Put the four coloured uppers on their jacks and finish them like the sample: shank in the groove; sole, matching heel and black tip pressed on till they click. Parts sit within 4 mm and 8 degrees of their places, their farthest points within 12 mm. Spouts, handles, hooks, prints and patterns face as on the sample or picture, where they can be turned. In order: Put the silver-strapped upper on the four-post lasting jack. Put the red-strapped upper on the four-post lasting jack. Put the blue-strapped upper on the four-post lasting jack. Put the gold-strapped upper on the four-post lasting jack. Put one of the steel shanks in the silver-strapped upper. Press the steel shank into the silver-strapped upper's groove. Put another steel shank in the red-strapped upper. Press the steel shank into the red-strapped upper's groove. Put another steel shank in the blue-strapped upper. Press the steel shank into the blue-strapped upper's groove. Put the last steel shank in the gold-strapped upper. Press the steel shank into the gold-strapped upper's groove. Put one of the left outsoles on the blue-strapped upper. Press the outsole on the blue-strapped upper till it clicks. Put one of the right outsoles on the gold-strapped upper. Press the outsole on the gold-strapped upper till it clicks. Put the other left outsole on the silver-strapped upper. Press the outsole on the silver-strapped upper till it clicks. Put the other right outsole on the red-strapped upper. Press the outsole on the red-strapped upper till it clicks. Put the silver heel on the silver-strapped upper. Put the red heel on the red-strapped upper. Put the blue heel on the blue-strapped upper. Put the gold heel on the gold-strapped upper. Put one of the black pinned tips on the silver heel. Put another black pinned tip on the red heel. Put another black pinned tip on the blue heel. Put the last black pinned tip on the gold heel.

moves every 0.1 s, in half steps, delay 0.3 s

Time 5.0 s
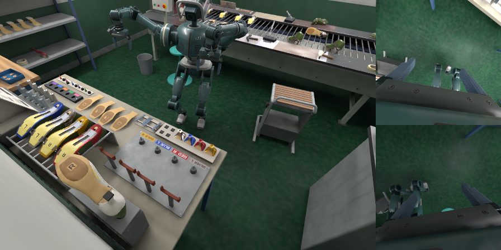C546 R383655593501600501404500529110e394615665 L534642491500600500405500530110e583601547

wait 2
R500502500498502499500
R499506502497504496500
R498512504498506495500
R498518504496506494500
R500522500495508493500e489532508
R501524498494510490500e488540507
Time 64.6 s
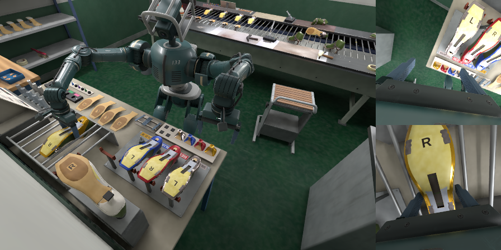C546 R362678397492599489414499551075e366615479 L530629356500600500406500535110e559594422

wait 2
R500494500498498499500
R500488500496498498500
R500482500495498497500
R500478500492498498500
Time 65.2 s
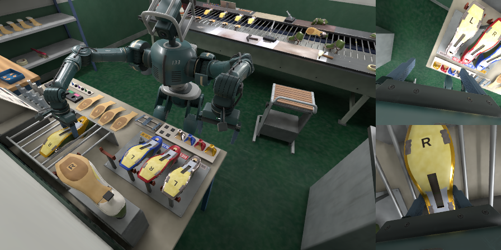C546 R362678397492599489414499550064e366615479 L530629356500600500406501535110e559594422

R500480500
R500478500494500499500e497488510
Re499490506
hold
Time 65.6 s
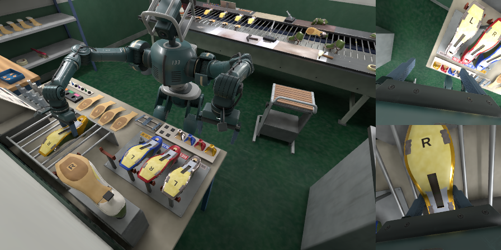C546 R361676397494599485413502549063e365615481 L530630356501600500406501535110e559594422

hold
hold
R501472503
R504446502
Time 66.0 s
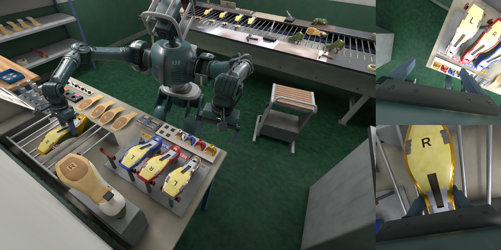C546 R361673397495598483413504549063e365614482 L530629356501600500406501535110e559594422

R509420500
R523414498497500501500e515462501
R557442497493500505500e513462506
R589480496489500508500e511468505
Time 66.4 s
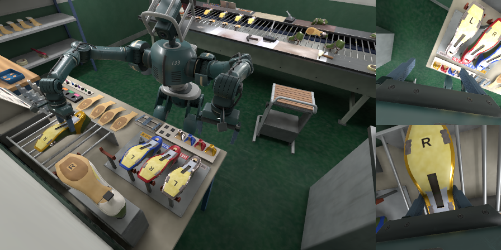C546 R362666397495598483413504549063e365612482 L530629356501600500406501535110e559594422

R603504494489502510500
R605508495489502510500
R605510495489502508500
R605512495489502508500e535478474
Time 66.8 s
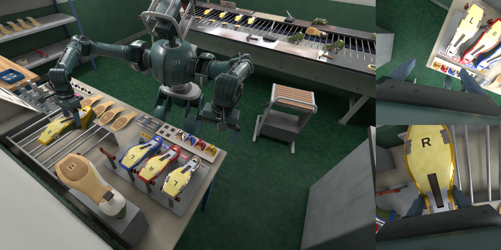C546 R376658396490597477413503550063e368605483 L530629356501600500406501535110e559594422

R605512493489502508500e544474468
R605510495489500510500e549478464
R605510495489500510500e554480462
R603512494489502508500e562482459
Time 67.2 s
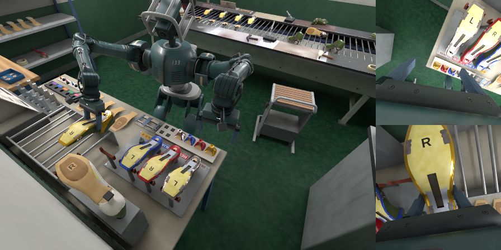C546 R398661395482594470414500551063e373600479 L530630355501600500406501535110e559594422

R600518495489502508500e569486458
R593524496489502508500
R563536499493500505500
R529542501496500503500
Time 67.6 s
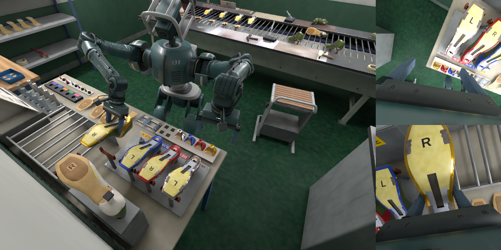C546 R421664393476589462415499552063e385596470 L530630355501600500406501535110e559594422

R506528501
R500508500
hold
hold
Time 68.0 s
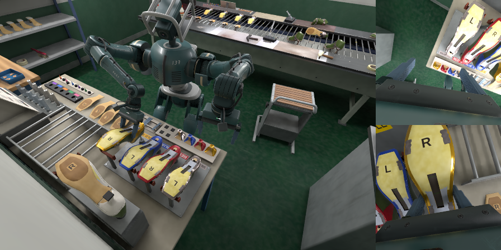C546 R432673392472587459415498553063e396597463 L530630355501600500406501535110e559594422

hold
hold
R499494502
R499492502
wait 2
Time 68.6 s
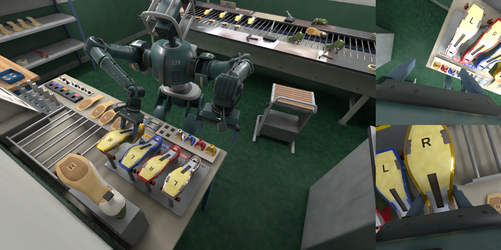C546 R432673392472587459415498553063e396598462 L530630355500600500406500535110e559594422

hold
R500508500
R502520501
R502522501
R502518501e504504495
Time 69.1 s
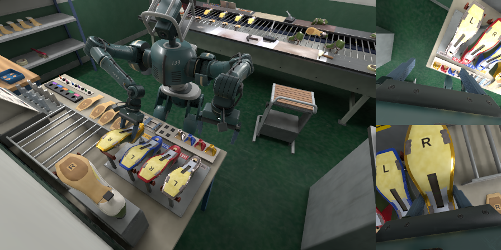C546 R432673392472587459415498553063e396598463 L530630355500600500406500535110e559594422

R501518503e504504495
R501520503e503506495
R500522500e503510493
R500520500e503510493
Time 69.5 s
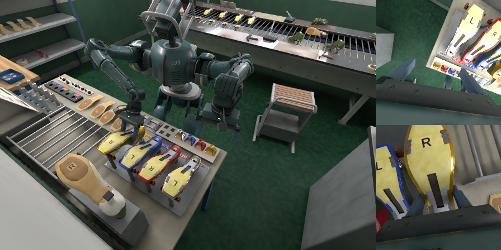C546 R432678392472587459415498553063e396600461 L530630355501600500406500535110e559594422

R501512503e502506496
Re501502498
hold
hold
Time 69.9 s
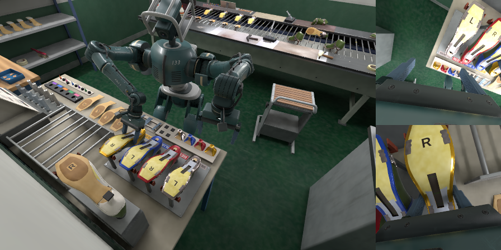C546 R432683392472587459415498553064e397602460 L530630355501600500406501535110e559594422

R500496500500500500500
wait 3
R500500500500500500521
hold
hold
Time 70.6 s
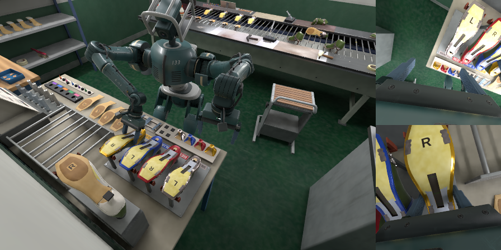C546 R432683392472586458415498553063e396602460 L530630356500600500406500535110e559594422

hold
hold
hold
hold
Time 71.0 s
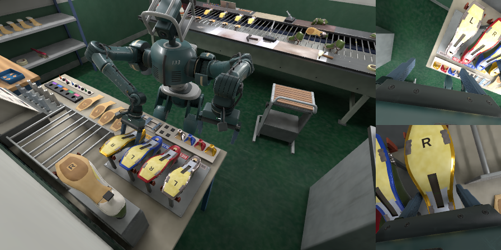C546 R432683392472586458415498553084e396602460 L530630356500600500406500535110e559594422

hold
R500502500
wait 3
R508478511
R514458522
R515448525
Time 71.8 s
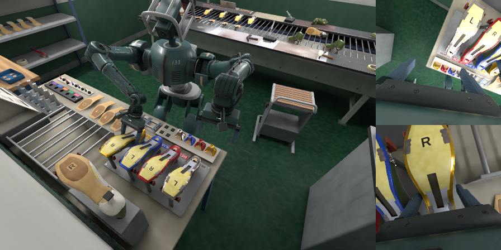C546 R432684392472586458415498553084e396603460 L530630356500600500406500535110e559594422

R511454523
R507472512
hold
hold
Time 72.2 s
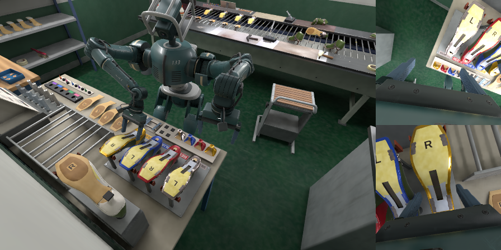C546 R435676396472586458415498553084e396598462 L530629356500600500406500535110e559594422

hold
R500498522504502497460e496488509
R500498547510504494460
R495508571514508489460
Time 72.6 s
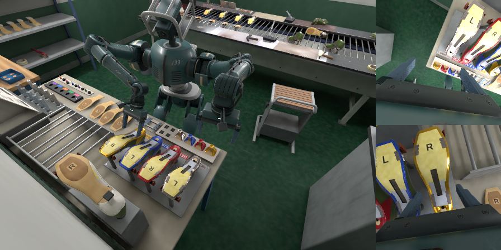C546 R435673397472587458415498553084e396596463 L530630356500600500406500535110e559594422

R491522587518510486460
R490528595519512485460e455502529
R490528595521512484467e457504530
R490528595521512484500e454510531
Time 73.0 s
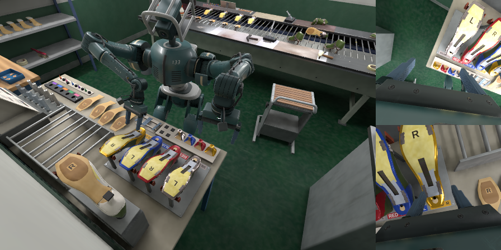C546 R435674409476591466417499556058e392595467 L530630356500600500406500535110e559594422

R489530597521512484500e451514532
R489530597521512484500e453516533
R490530595521512484500
R490536589520510485500
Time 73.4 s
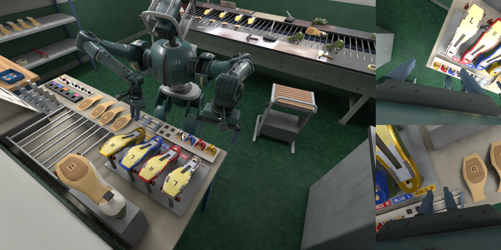C546 R433680430485597482423500563022e382596473 L530630356500600500406500535110e559594422

R492542576518510486500
R494546548511506492500
R498544521
R500526504
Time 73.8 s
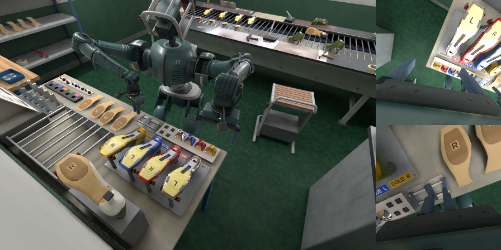C546 R431688450496600497428499570021e372600481 L530629356500600500406500535110e559594422

R500508500
hold
hold
hold
